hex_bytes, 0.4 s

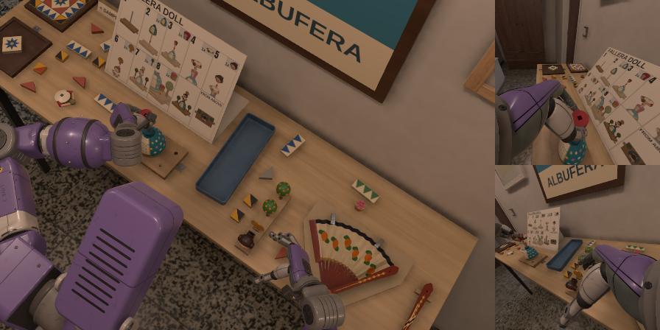R 121 1227 375, -66 71 25, 35 0 94, 96, tips 15 -12 123, 21 106 124, 4 106 125, -13 107 122. L -195 1204 745, 43 76 49, 77 -2 -64, 18, tips 15 -22 124, 15 -67 125, 7 -45 62, -10 -43 56. Base. Camera 1383, 5 89 45, 100 -6 0

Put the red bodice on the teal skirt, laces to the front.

8008008008008008000008008008008008008008008008008008008006C47F4978800800800F7E800800800800800800800800800800800800800800800
